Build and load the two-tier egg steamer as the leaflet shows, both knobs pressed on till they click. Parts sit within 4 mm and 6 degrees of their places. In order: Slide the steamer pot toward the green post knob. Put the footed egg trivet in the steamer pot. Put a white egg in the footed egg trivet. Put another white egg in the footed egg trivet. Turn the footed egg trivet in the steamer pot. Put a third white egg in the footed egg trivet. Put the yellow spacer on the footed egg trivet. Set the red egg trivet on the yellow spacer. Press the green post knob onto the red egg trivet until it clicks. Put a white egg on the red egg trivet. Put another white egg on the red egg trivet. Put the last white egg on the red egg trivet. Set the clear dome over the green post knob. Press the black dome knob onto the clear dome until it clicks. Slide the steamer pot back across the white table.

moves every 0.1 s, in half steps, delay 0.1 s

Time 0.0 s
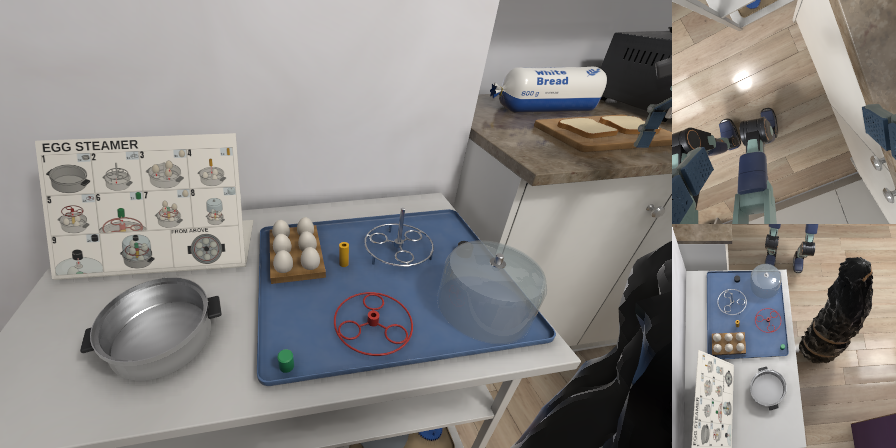C535 R662573405500600500501500600138e713448359

hold
B502501499
B508504497
B517509494
B525513491
B533517488
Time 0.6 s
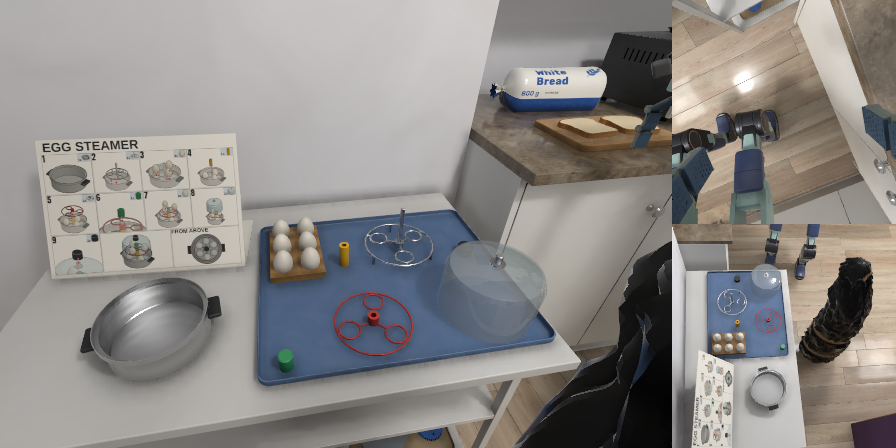C535 R659573403499600500502500600138e710448357

B541520485
B546523483
B551526482
B556528480
B559530479
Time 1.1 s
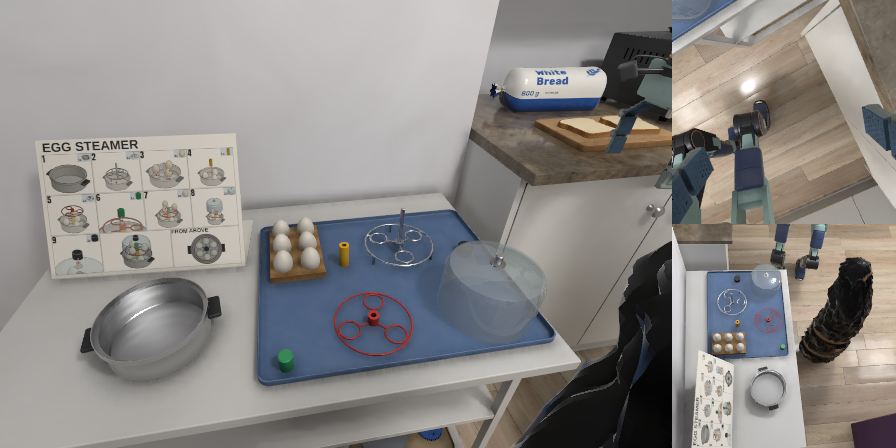C535 R639573397499600500508500600138e689448348

B560530478
B562531477
B562530477
B561530478
B557528480
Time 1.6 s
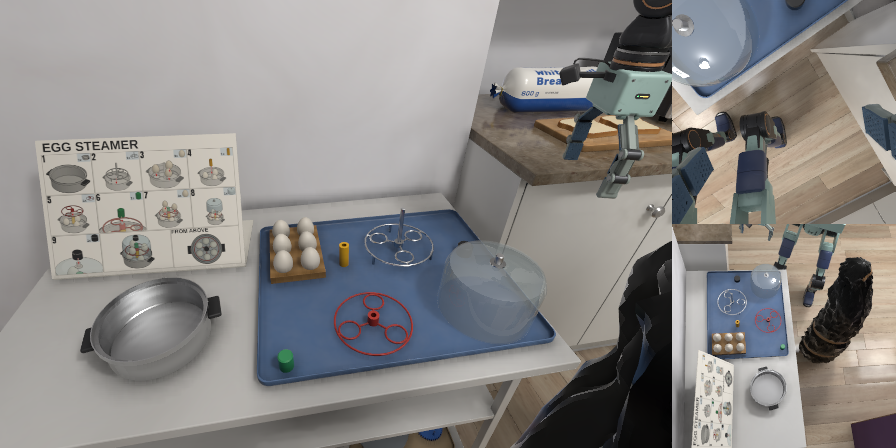C535 R610573389500600500517500599138e657448337

B553527481
B549525482
B542522484
B537519486
B530515489
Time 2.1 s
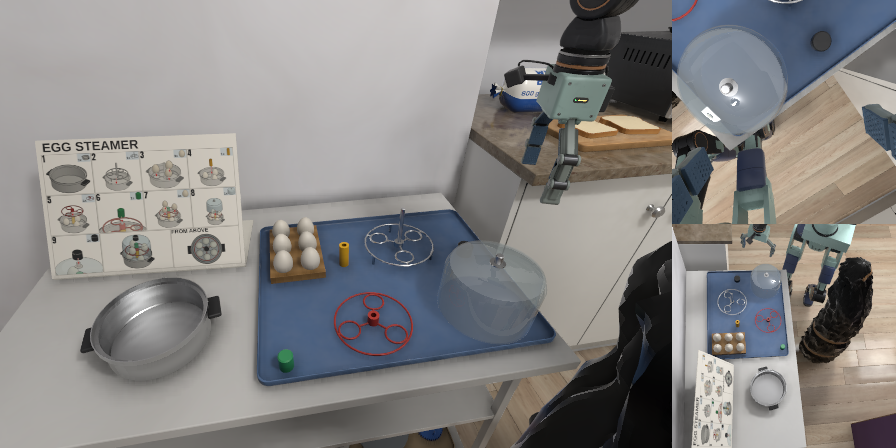C535 R588573385500600500523500597138e629448330

B523511492
B513507495
B505503498
hold
hold
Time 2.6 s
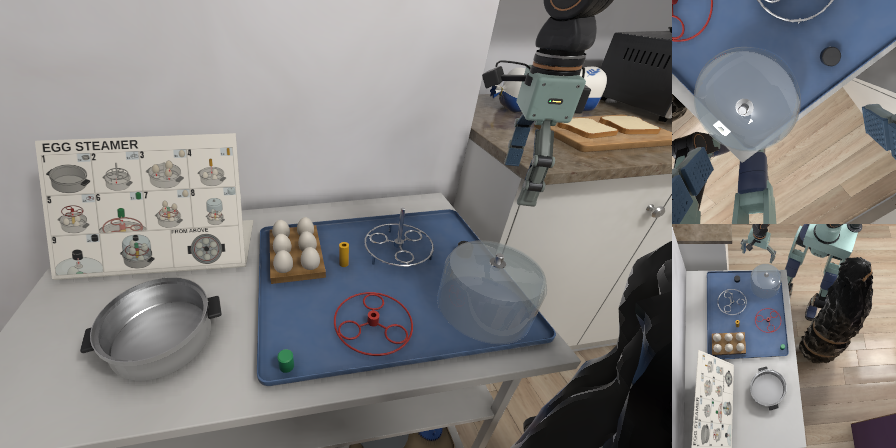C535 R580573384500600500525500597138e618448327

hold
hold
R479502497499498503460
R454504495499494507460
R423512491496490511460
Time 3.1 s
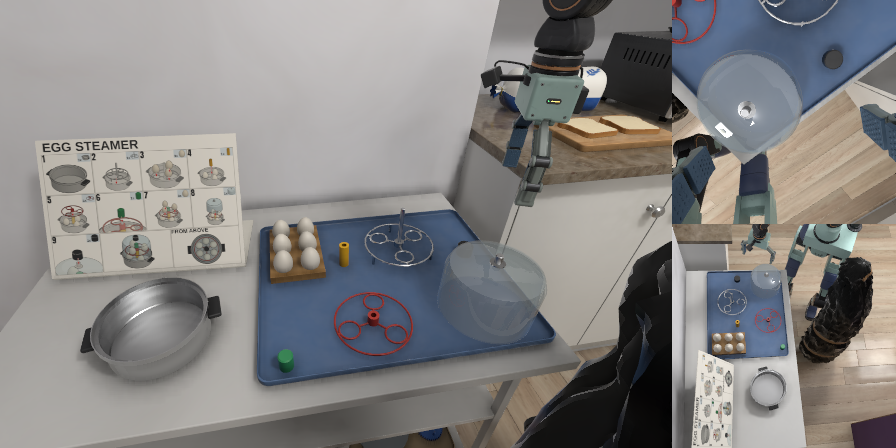C535 R576574384497600500523501597126e618448329

R407520490498488514460
R397526488496488515460
R397526486497488517466
R401526486499486516500
R401526486499486516500
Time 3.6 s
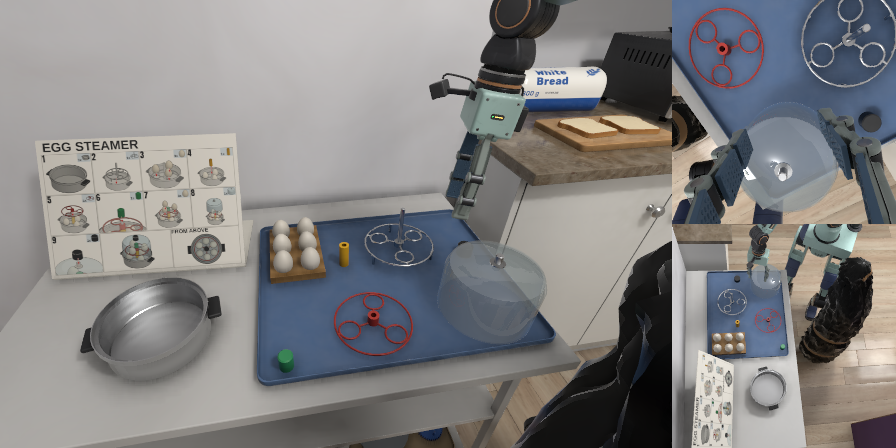C535 R552580381486599496513506599064e612453336

R398526485499486516500
R397528488499488516500
R397528486499486516500
R399528487499486516500
R399528487500486515500
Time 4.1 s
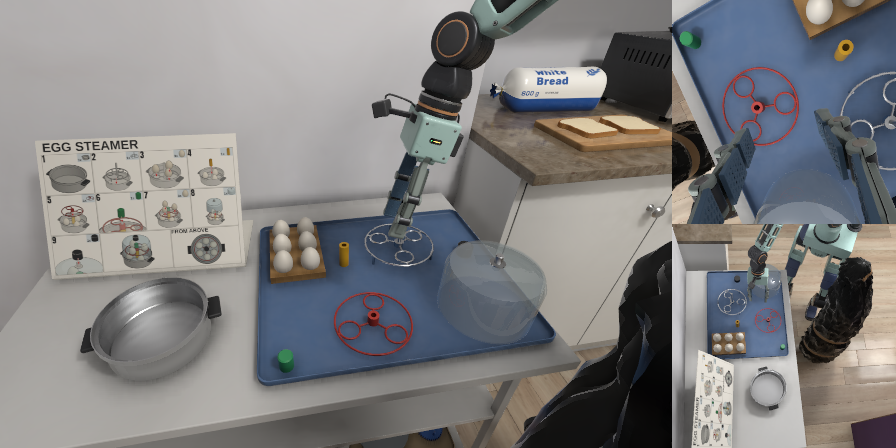C535 R522588377473596491497509600064e600465348

R401528486500488515500
R401528486500486515500
R401528486501486517500
R398530485501486517500
R400532484502486514500
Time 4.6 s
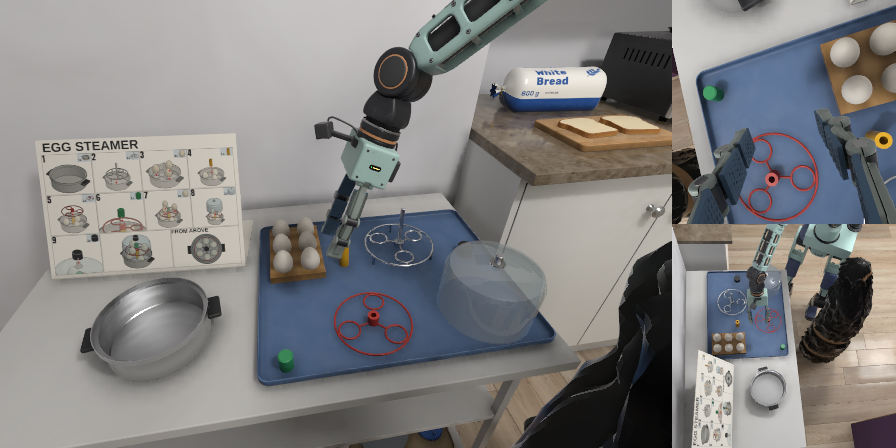C535 R498595374462592487485507599064e590476354

R400532484502486514500
R403532485503488516500
R406534486503488516500
R407538485504486514500
R429536489503490512500
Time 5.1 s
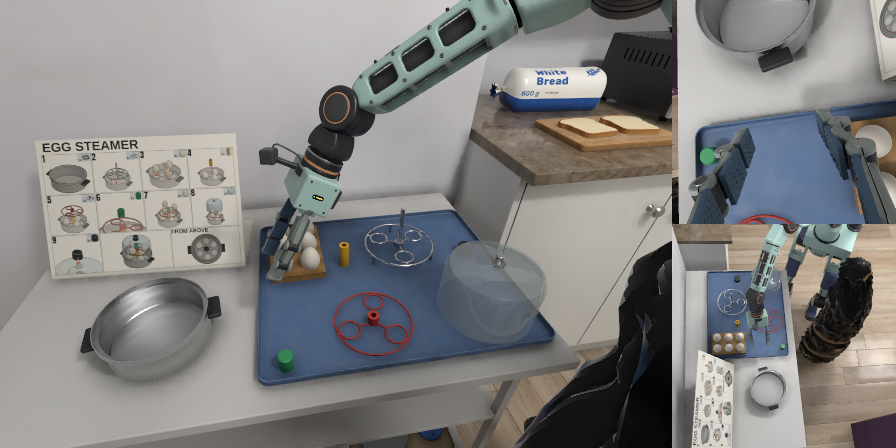C535 R471604370453587483471503596064e576495357

R453532493502494508500
R478516499
R493506499
R500500500501500502500
hold
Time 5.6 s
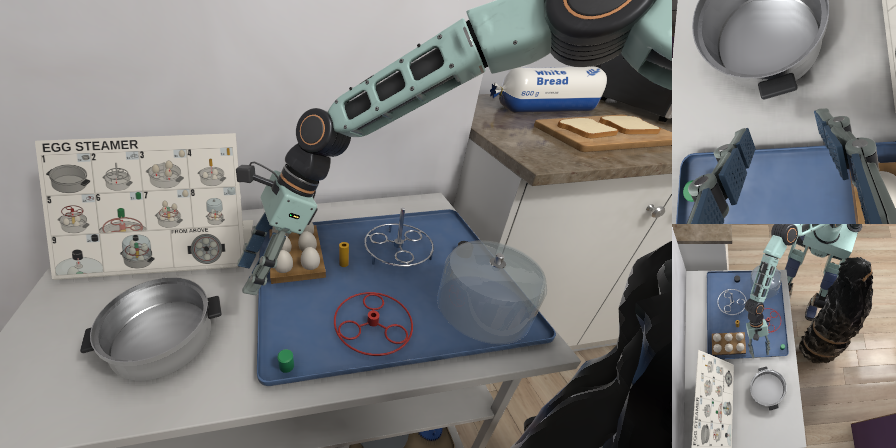C535 R462610368450585482467501594064e570507357

hold
R486510493
R468520488500498500500
R457530482500496500500
R452532482501496502500
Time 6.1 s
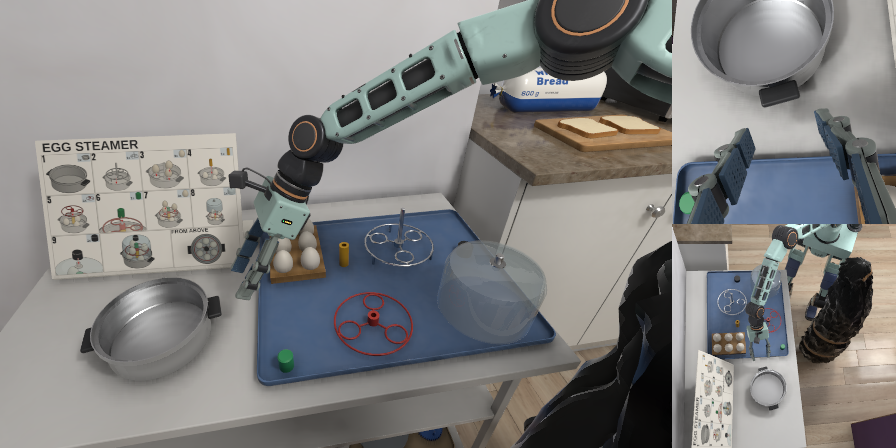C535 R458612367450585481466501594064e567510356

R458538484
R466540487
R474534492502500499500
R481526493
R491514495
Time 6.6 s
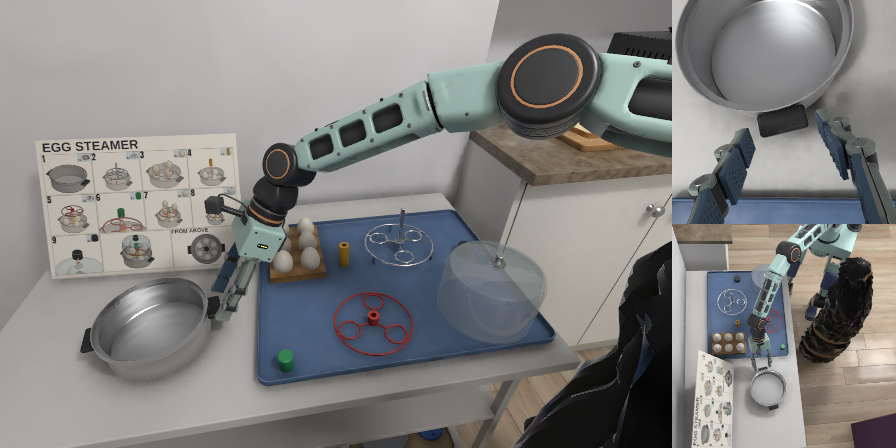C535 R448622363451585481464500593064e559526349

hold
hold
R501500502500500500474
hold
hold
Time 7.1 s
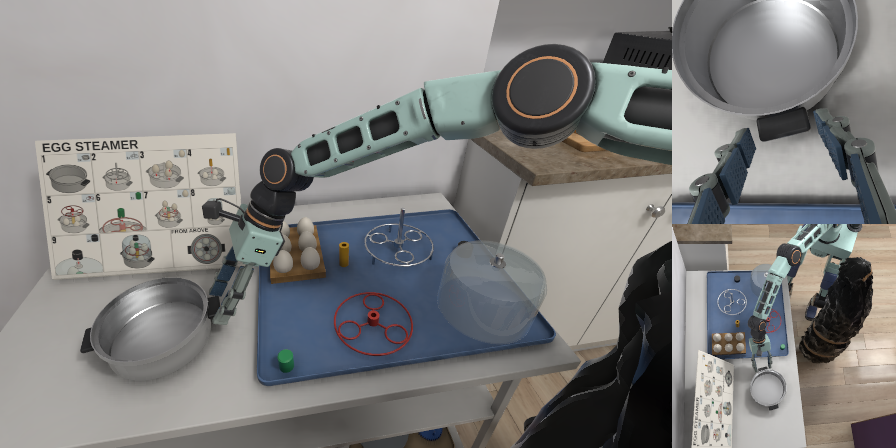C535 R448623363451585481464500593059e558528348

hold
hold
hold
hold
hold
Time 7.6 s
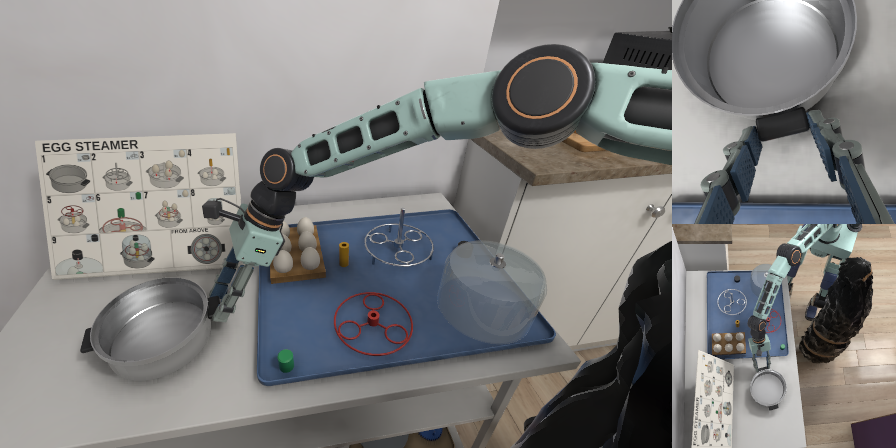C535 R448623363451585481464500593049e558528348

R511500495500504500500
R525502488500508500500
R536502483501510502500
R542502481500508500500
R544500480499506498500
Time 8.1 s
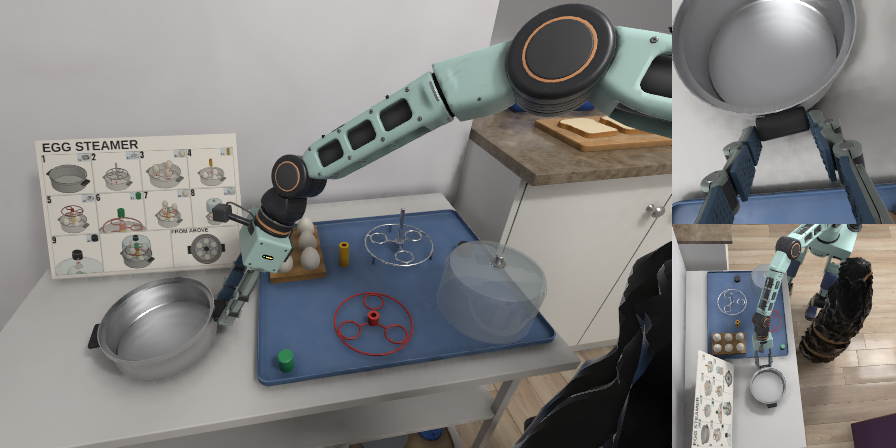C535 R452623361448584486473499596050e560519350

R543500478499506498500
R543500478499506498500
R543500478499508498500
R543498478499508498500
R541498479499508498500
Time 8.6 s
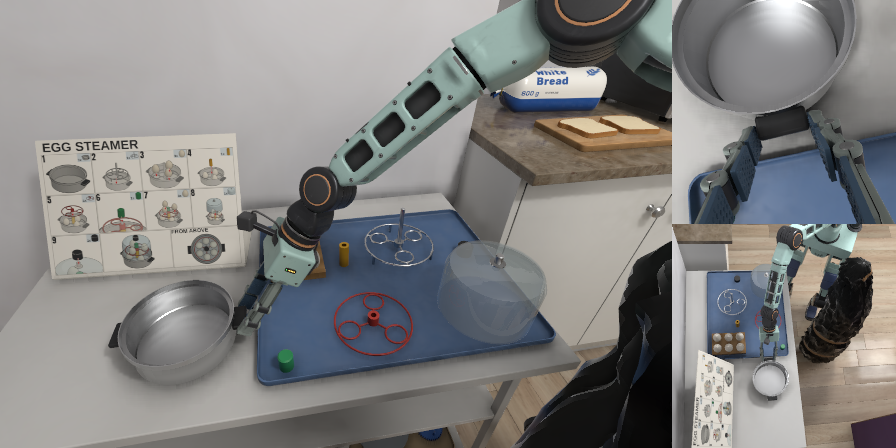C535 R463623356447584491483499599050e564506351

R537498481499508498500
R533498485499506498500
R520498491
hold
R503498497
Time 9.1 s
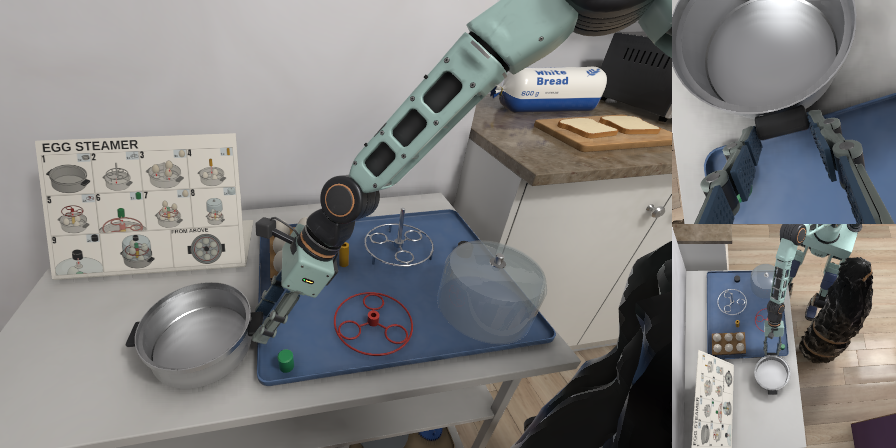C535 R470623352447585495489499599050e565499348

hold
R501498497498500501516
hold
hold
hold
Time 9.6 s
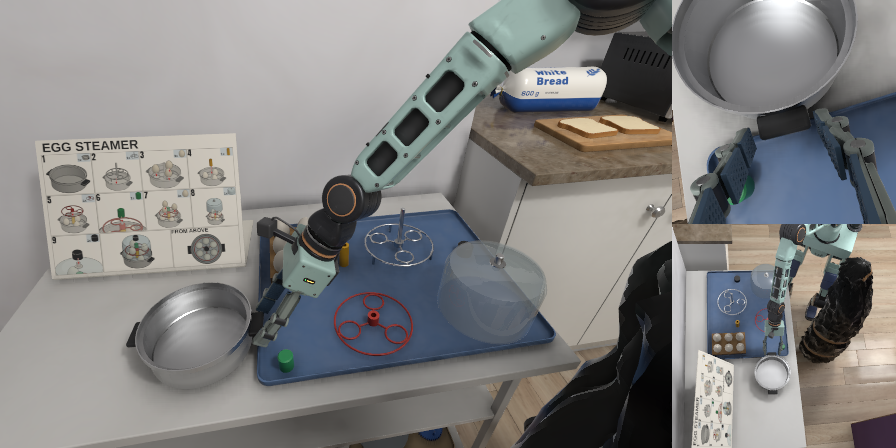C535 R470623352447585494490500599066e566498349

R503498501
R512484501
R520468504500500500468
R526454508
R530448513499502498500
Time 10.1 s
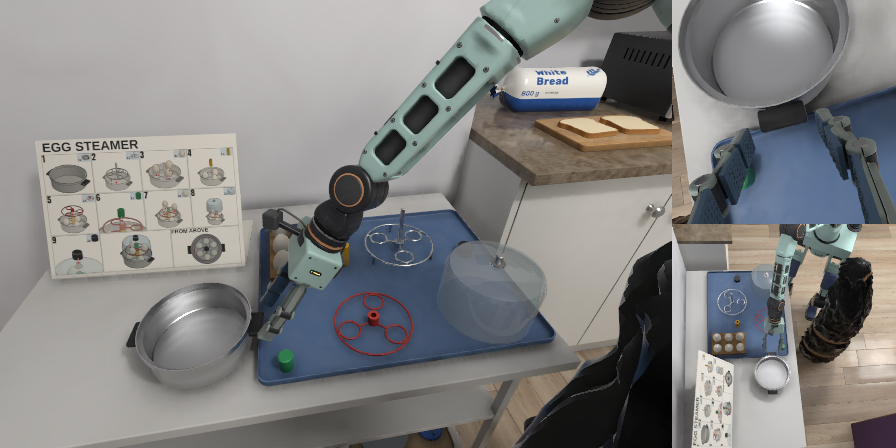C535 R473619352447585494490500599060e568495349

R547444527500506496500
R569446539500510496500
R582456548497512495500
R585464551497512495500
R586470553497512495500
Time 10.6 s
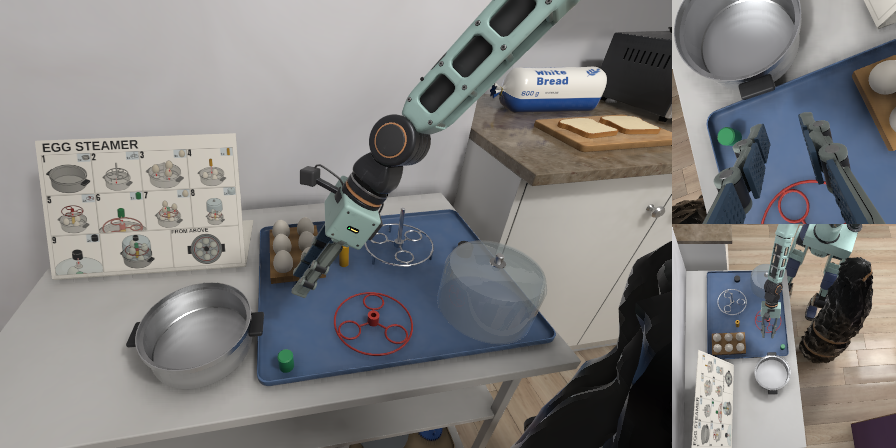C535 R490605362449586498497501600034e581480350

R584474554499512494500
R587478559499512494500
R585480560499512494500
R584480563499514494500
R579480563499514494500
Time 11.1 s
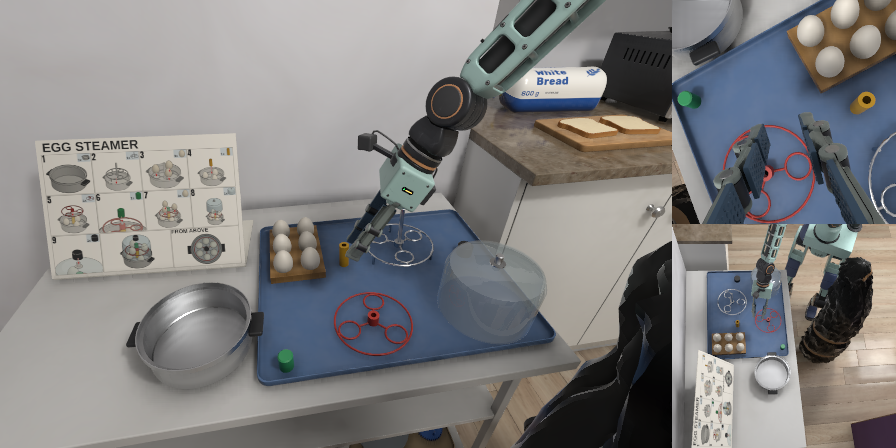C535 R513598377454589503509501600034e598470353

R578482565499512494500
R578484570499512494500
R578486570499512494500
R577486572499514494500
R574490574499514494500
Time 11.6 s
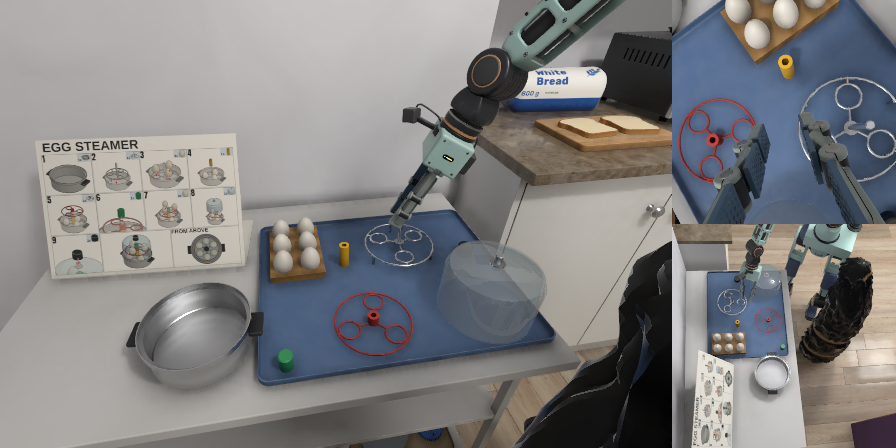C535 R535593395459591508521501598034e612466354

R568494572499512494500
R557504557500510496500
R541510541501508497500
R518510520
hold
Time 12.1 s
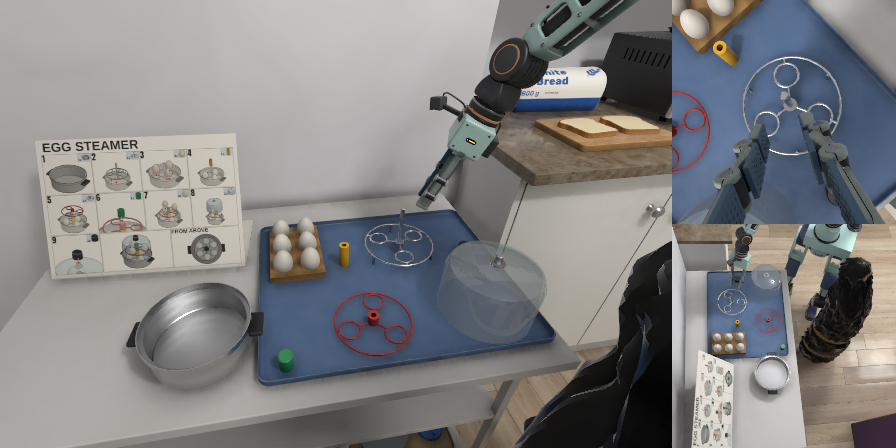C535 R550594410463592511530501595034e619467357

hold
hold
R479512507502500499500
R460526514
R456542514
